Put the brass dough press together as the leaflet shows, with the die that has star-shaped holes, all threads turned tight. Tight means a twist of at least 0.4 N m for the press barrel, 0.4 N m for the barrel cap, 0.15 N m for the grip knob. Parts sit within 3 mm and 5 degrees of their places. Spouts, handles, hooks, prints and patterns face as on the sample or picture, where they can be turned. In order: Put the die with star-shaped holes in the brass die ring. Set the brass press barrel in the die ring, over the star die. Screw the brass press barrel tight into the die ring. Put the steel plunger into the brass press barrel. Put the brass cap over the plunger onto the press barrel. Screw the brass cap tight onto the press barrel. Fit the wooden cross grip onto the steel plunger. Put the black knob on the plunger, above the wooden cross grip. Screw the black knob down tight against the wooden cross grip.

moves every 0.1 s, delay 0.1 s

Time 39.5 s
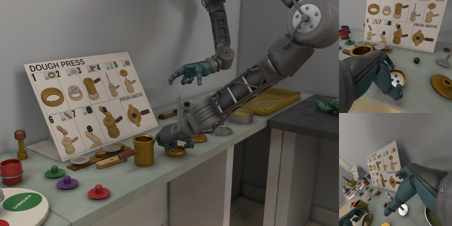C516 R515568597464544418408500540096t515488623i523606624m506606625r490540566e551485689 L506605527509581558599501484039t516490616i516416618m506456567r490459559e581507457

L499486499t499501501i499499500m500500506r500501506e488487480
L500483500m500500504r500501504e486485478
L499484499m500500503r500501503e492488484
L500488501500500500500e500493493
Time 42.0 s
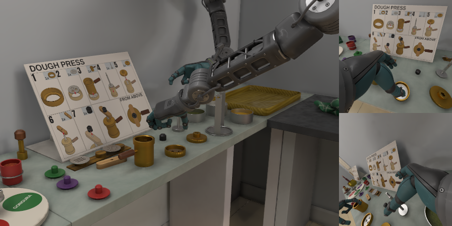C516 R515568597464544418408500540096t515488623i523606624m506606625r490540566e551485689 L500584522509583556599501484076t515499624i523408626m506408625r490460566e584498449

L462484466497500500500t500499500i500501500m500500501r500500501
L463490466497500501500m500498500r500500501e479496489
L471497472497499501500m500498500
L481501482497499500500
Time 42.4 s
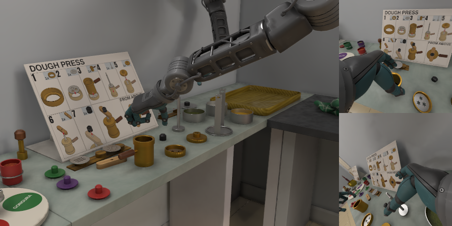C516 R515568597464544418408500540096t515488623i523606624m506606625r490540566e551485689 L484579506508586551599500484074t515497624i523409626m506408625r490460566e576495444

L490502491
hold
hold
hold
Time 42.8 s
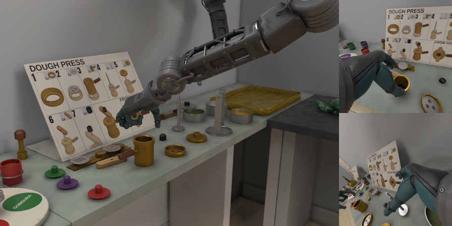C516 R515568597464544418408500540096t515488623i523606624m506606625r490540566e551485689 L482579504508587549599500485074t515498624i523409626m506408625r490460566e575496444

L500509503500501501500
L501518505
L501524507
L502524507501500501500
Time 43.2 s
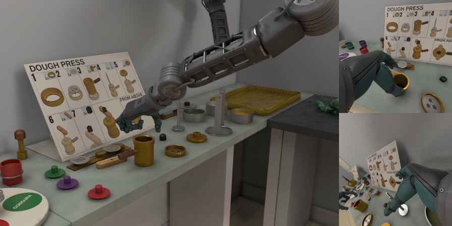C516 R515568597464544418408500540096t515488623i523606624m506606625r490540566e551485689 L482585506508587549599500484074t515498624i523409626m506408625r490460566e574499446

L501522505
L501519504
L500512503
hold
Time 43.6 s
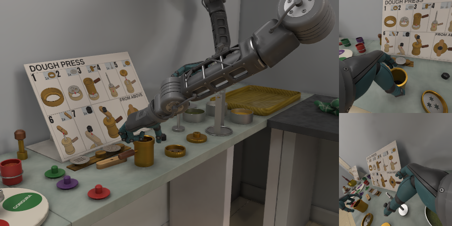C516 R515568597464544418408500540096t515488623i523606624m506606625r490540566e551485689 L482593508507586550599502484074t515498624i523409626m506408625r490460566e572503450

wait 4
L500500499
hold
hold
hold
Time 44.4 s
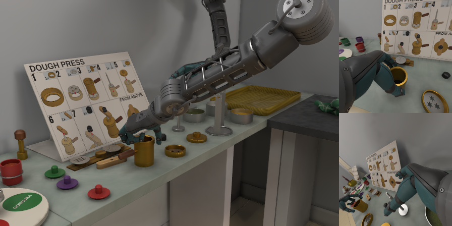C516 R515568597464544418408500540096t515488623i523606624m506606625r490540566e551485689 L482593507507586550599502484074t515498624i523409626m506408625r490460566e572503450

Lt500488500i500511500m500512500
hold
Lt500489500i500510500m500512500
Lt500494500i500501500m500503499
Lt501475497i499509499m500510497r500500498
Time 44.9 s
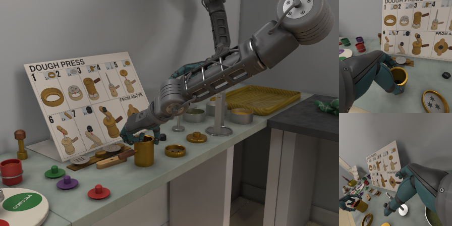C516 R515568597464544418408500540096t515488623i523606624m506606625r490540566e551485689 L482593507507586550599502484059t515491625i524417626m506417626r490460566e572503450

Lt503459490i499517498m500518495r500500497
L500497500t504456487i498520496m499521494r500500497
L500491500t504454485i498524495m499525493r500500497
L499484501500501500500t504455486i498525495r500500497
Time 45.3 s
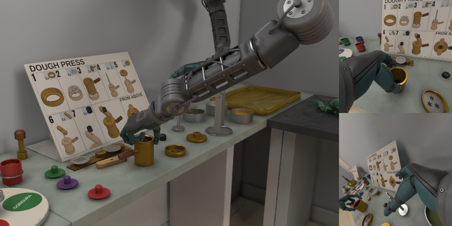C516 R515568597464544418408500540096t515488623i523606624m506606625r490540566e551485689 L483592507507586550599501484056t514488624i523417625m505417625r490460562e572503449

L499477501500502500500r500500497
L503477504500506500500t505458488i499522497m501523494r500499497
L512479510500512500500t504463491i499519498m501519495r500499497
L523484519500516500500t504468493i499516498m501517496
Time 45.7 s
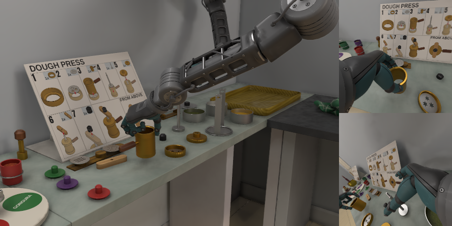C516 R515568597464544418408500540096t515488623i523606624m506606625r490540566e551485689 L485585510512586549597501475056t514488625i523417626m506417626r490459558e573499446

L530489527500518500500t504472494i499515498m500516496r500499498
L534494530500519500500t504474495i499514498m500515496
L535497531500519500500t504475496r500499499
L529499525501518500500t503470494i499515498m500516496r500499499
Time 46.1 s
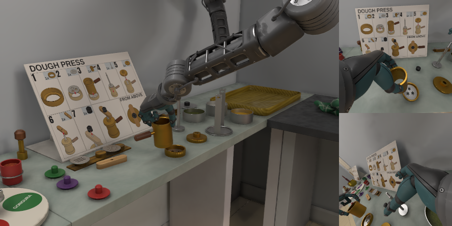C516 R515568598464544418408500540096t515488623i523606624m506606625r490540566e551485689 L499582521524587544587500451057t515489624i523417625m506417626r490458556e573497445

L521501518501516501500t504466493i499517498m500518496
L511501510501512501500t504463491i499518497m500519495
L504499504t504462490i499519497m500520494
L501498500500502500500
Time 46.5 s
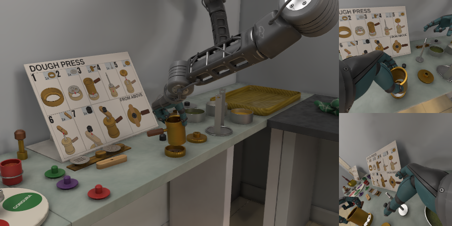C516 R515568598464544418408500540096t515488623i523606624m506606625r490540566e551485689 L506583527531586540577501437056t515489624i524418625m506418626r490457556e572499446

Lt504462491
hold
L498499498t504464492i498518498m500518495
L497502496501499501500t504466492i498517498
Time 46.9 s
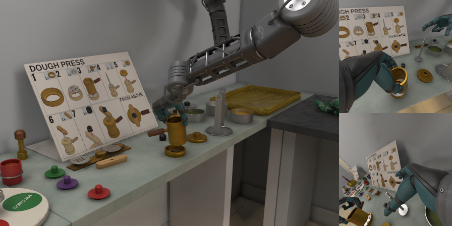C516 R515568597464544418408500540096t515488623i523606624m506606625r490540566e551485689 L506584526531586540577501436056t515489625i524418625m506418626r490457556e572499446

L496504495t504467493i498516498m500517496
L496504495500500501500t504468493i499516498
L496505496
L497505498
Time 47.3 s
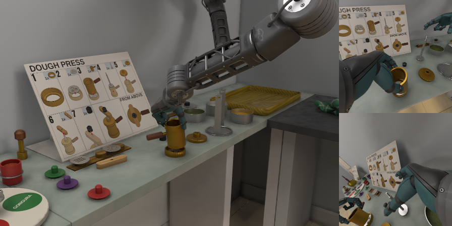C516 R515568597464544418408500540096t515488623i523606624m506606625r490540566e551485689 L504586525530587540577502436056t515489624i523418625m505418626r490457556e571500446

L498504499500500501500
L498501498
L499499498496500503500
L502499502492500506500
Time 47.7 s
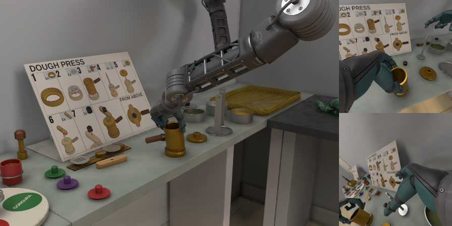C516 R515568597464544418408500540096t515488623i523606624m506606625r490540566e551485689 L504588524529588538577502437056t515489625i523418625m505418626r490457556e571501447

L505500506492500508500
L505503506494500506500
L503503504496500504500
Lt502467493
